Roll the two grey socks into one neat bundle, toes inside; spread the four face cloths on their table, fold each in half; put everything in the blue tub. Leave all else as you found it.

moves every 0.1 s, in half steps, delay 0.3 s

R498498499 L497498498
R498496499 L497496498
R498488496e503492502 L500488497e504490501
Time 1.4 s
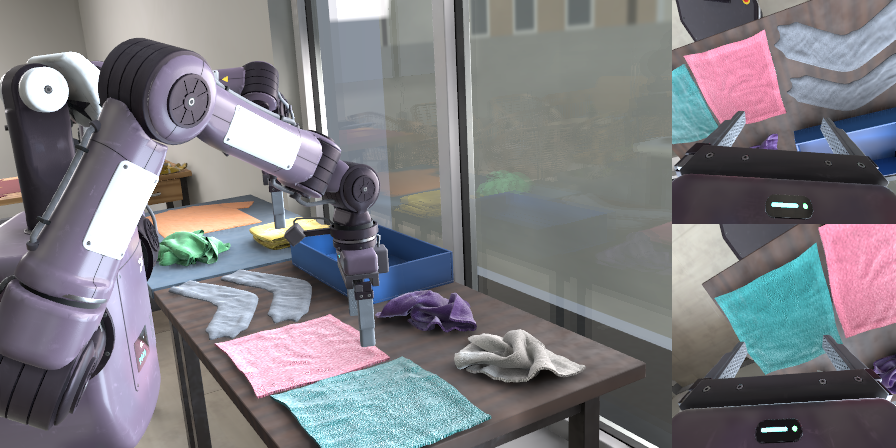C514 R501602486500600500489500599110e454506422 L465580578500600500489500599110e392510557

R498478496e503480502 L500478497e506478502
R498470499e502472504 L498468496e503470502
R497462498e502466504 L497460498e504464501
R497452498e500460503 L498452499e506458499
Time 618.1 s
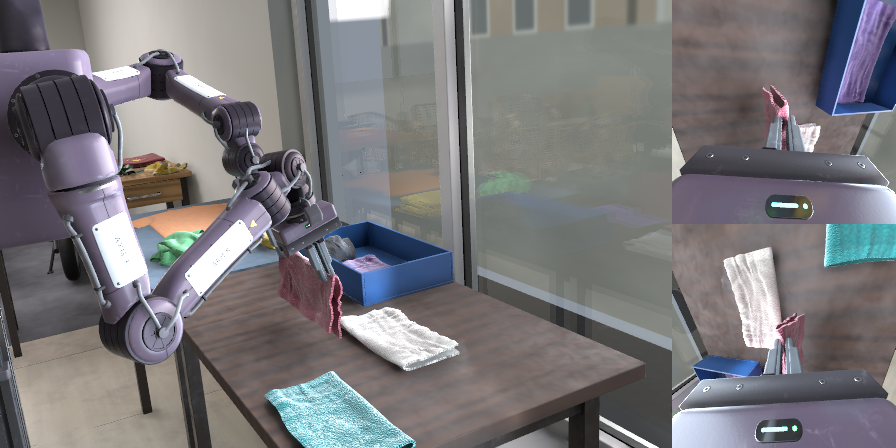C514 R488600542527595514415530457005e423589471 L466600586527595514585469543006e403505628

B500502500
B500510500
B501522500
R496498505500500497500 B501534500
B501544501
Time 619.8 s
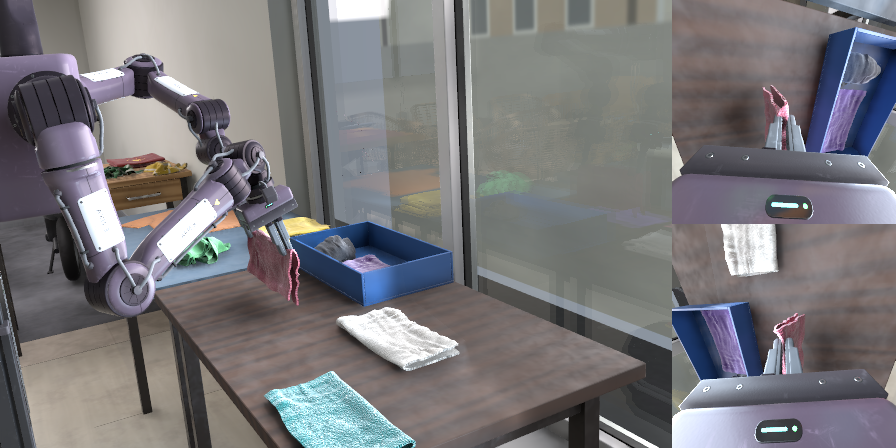C514 R466600589528595514415531457005e402589516 L444601632528595514585469543006e381505673

hold
hold
hold
hold
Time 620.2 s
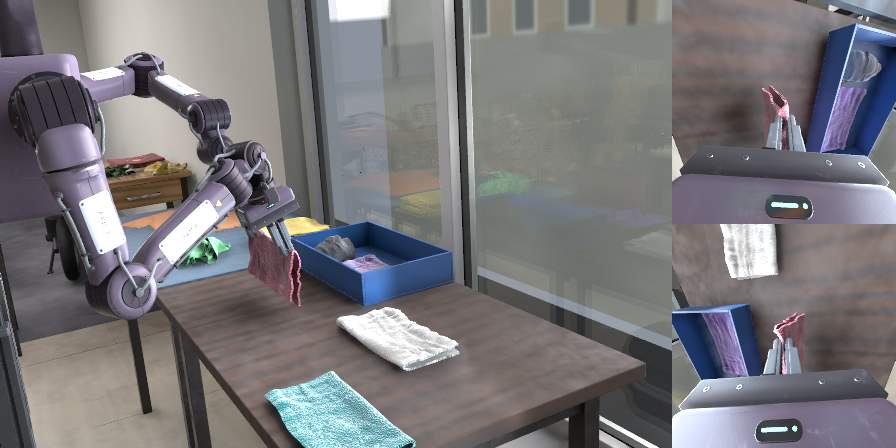C514 R467600587527595514415531457005e402589515 L445600631527595514585469543006e381505672

hold
hold
hold
hold
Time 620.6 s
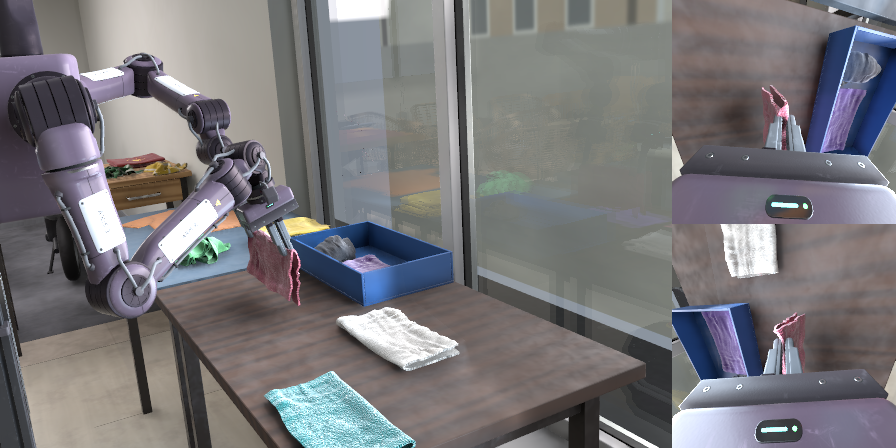C514 R467600588528595514415531457005e402589516 L444600632527595514585469543006e381505673

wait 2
R508500499501500498500 L508500499
R517502500 L519500501501500498500
R525502506502500497500 L525502506
R532504511 L532504511502502497500
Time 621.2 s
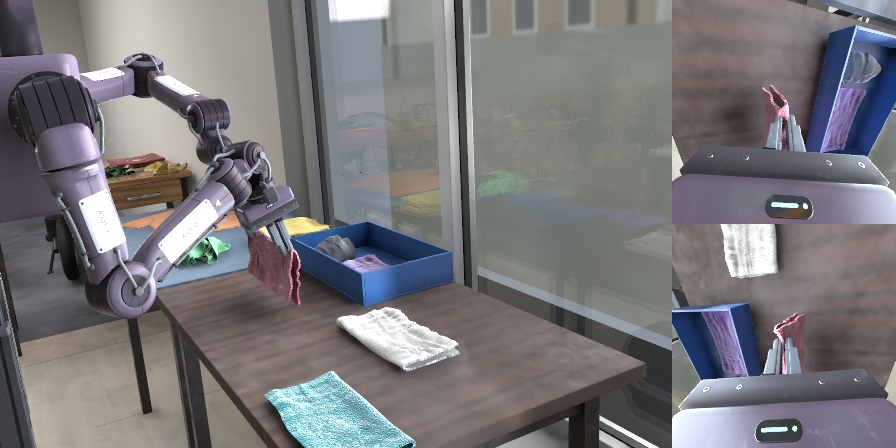C514 R467600588528595514415531457005e402589516 L444600632527595514585469543006e381505673

R540508517 L541508518
R550512524502500497500 L551512525
R562516530 L562516530
R571518535 L570518533500500497500e528512478
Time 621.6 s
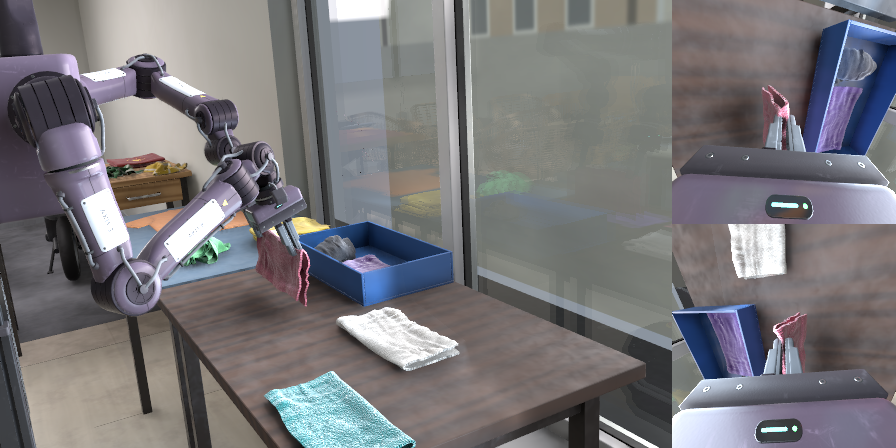C514 R472601589529595515416532457005e405588518 L450601633529595515585468542006e383506671

R571518535501500496500 L570520533501500496500
R565520530 L564518531
R554518524504502495500 L553518526502500497500
R545516520504500495500 L544518522504500495500
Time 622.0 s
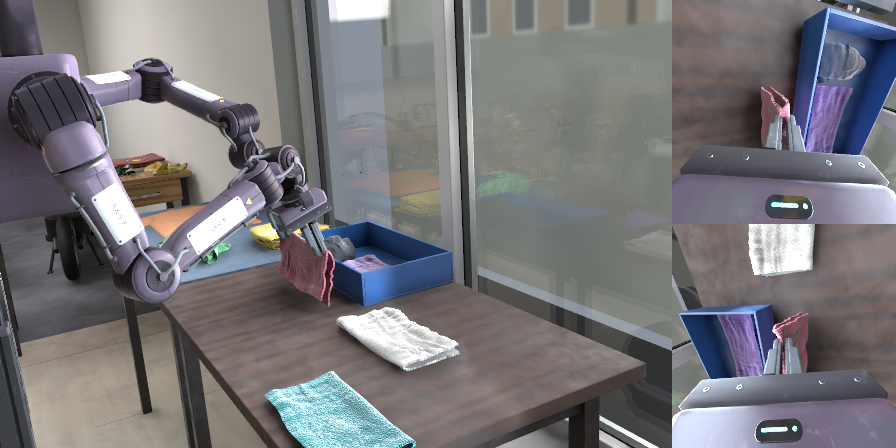C514 R486605596529594515416533457005e413585525 L464605640529595515585467542006e388509668

R540516519502500494500 L538516520502500494500
R539514518502500494500 L538514520502498494500
R540514519505500494500 L540514519505500494500
R542512521506500492500 L542514521505500494500
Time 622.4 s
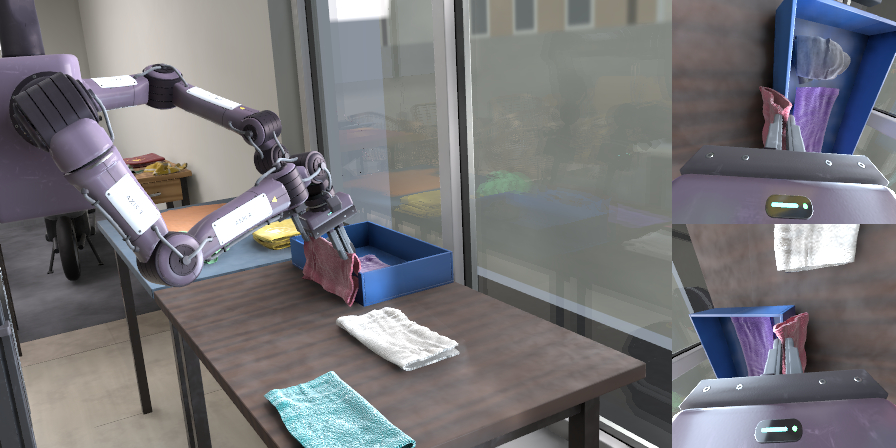C514 R498609602531594516416535458005e421581529 L476609646531594516584465542005e393513663

R543512519505500489500 L542510521504500491500e523514472
R543512519505500489500 L540510519504500491500
R542512521505500489500 L544512522505500489500
R542516523507500487500 L544518522507500487500
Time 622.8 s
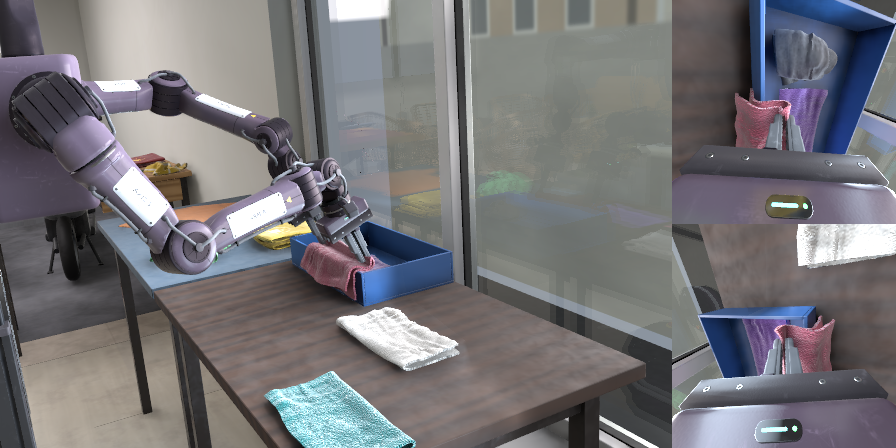C514 R508614607535592518418540459005e427577532 L486614651535592518582460541005e397517659

R542518521507500487500 L541520522508500486500
R539518518507500487500 L538518520507500487500
R533520516505500489500 L533520516505500489500
R528522513504500491500 L528522513504500491500
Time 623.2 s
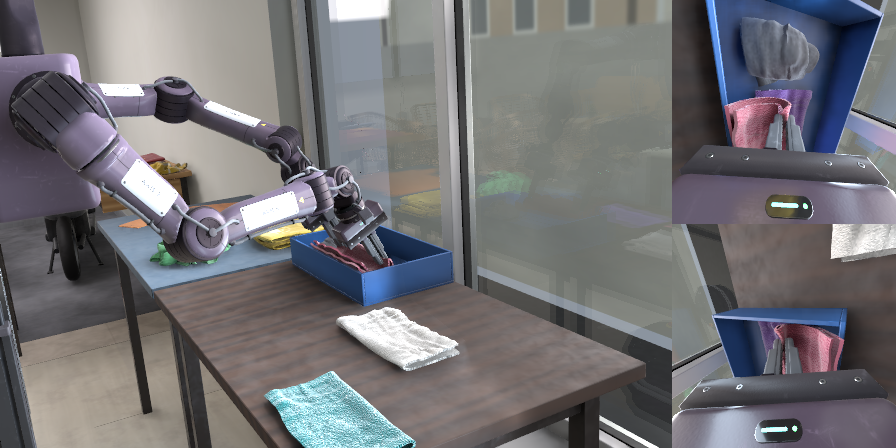C514 R518617612543588522422548460004e432572534 L496617656542588521579453539005e401521653

R525520510503500492500 L523520512503500492500
R520518510503500492500 L519518511503500492500
R514514508505500494500 L514516508
R509512504504500495500 L509514504502498494500
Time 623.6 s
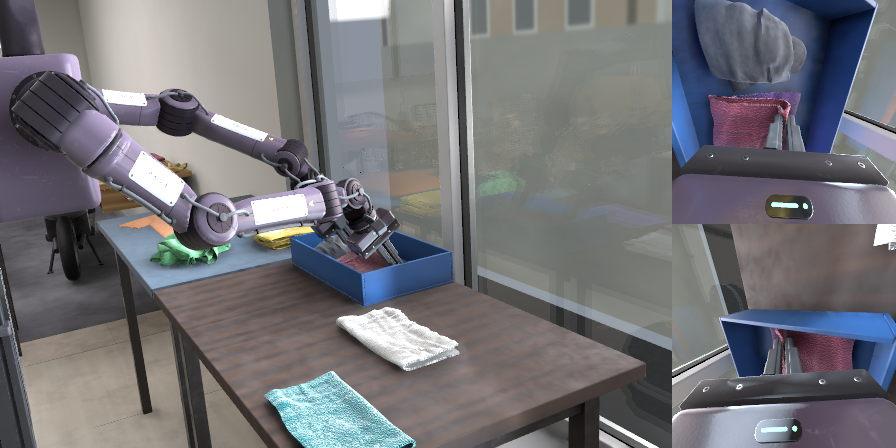C514 R527623617549584525425555462004e436567538 L505623660549584525575445537005e404528647

R508508503502500494500 L505508504
R504508501502500494500 L500506503504500495500
hold
hold
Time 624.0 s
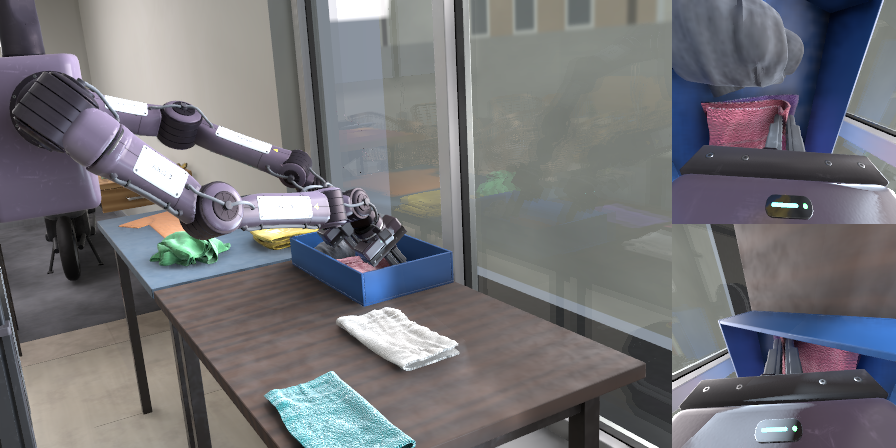C514 R531626619552581526427558464004e438564541 L509626662552582526573442537005e405534640

hold
hold
hold
hold
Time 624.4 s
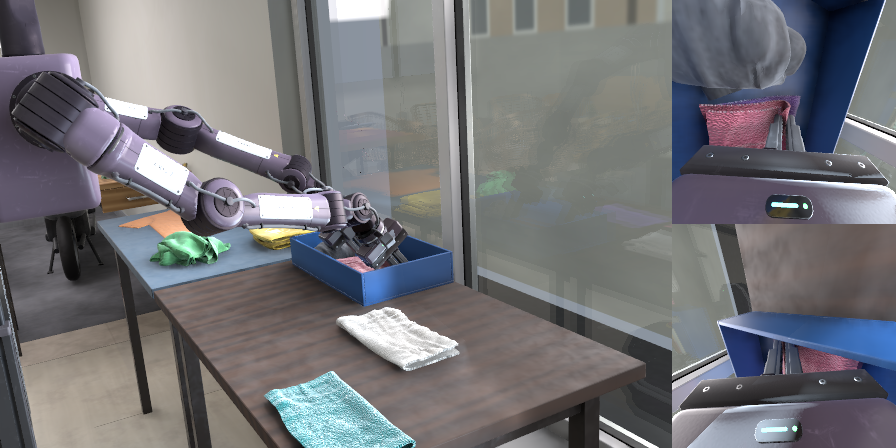C514 R532628619554580527429560464004e438563542 L510628663554580527571440536005e405536639

hold
R495494496
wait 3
R501496498501500498510 L497496500501500498510
R503494500502500497514 L500496503502500497514
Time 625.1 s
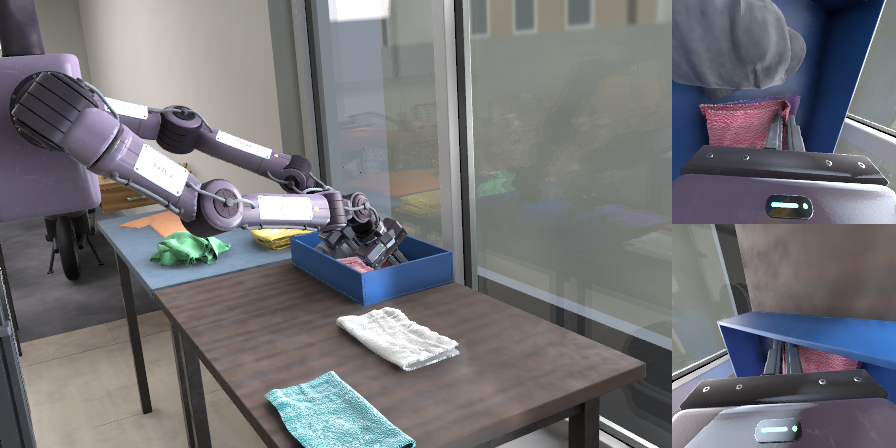C514 R532628619554580527429560464004e438563542 L510628663554580527571440536005e405536639

R503492502504500495500 L502494501501500496500
R503494500502500494521 L500492503502500494523
R500492500501500496500 L499490502
R500488500502500497500 L497488500502500497515
R501480498 L497478498
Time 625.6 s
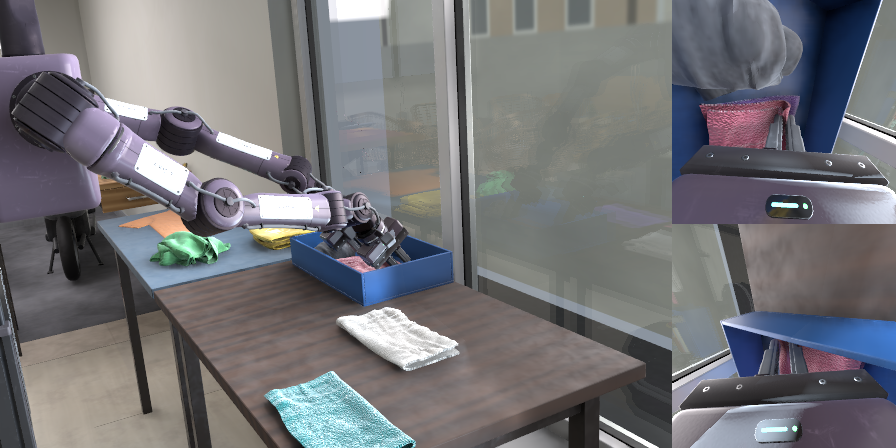C514 R533627619555579528430562465014e438563542 L511628663555579528571439535005e406537638

R500470497 L497470498501500498500
R498460499 L496460499
R496452499500500500504 L496452499500500500503
R489446495496500505500 L489444495496500505500
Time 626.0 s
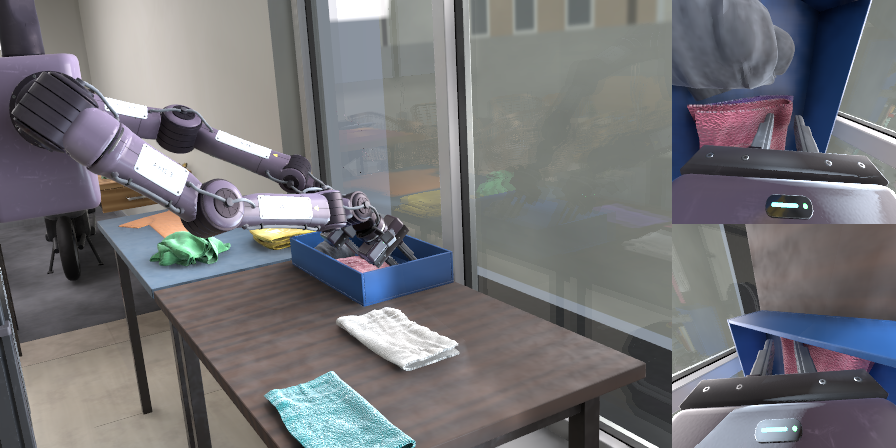C514 R534625620557577529431564466028e438563541 L512625664557577529569436534029e405535640

R481444489495500511506 L478444489495500511500e503456512
R470440483495500511500 L468440486493500513500e499450519
R461442479495500511508 L460440481493500513504e490448525
R456452478493500513500e486512502 L454450479493500513500
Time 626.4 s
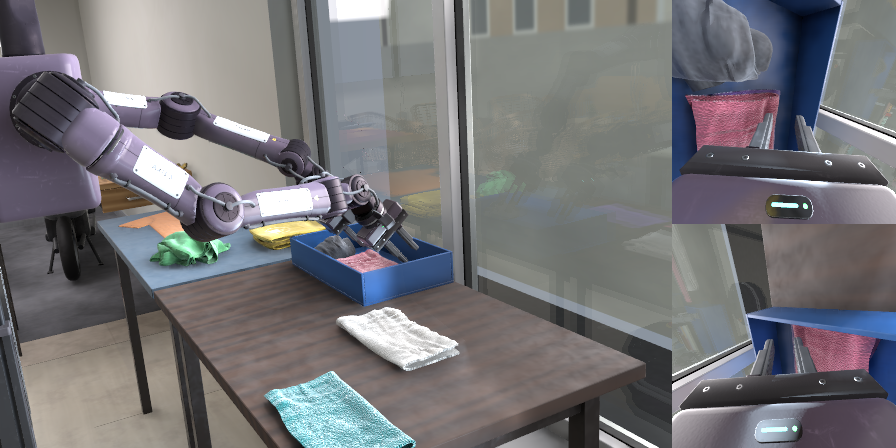C514 R533615620556578528431563465028e439564539 L512616664556578528570437535032e404527647

R454466479493500513500 L453466476493500513500
R455484477493500513500 L455484477493500513500
R459496475493500513500 L459496475493500513500
R458502469493500513500 L460502471496500512500
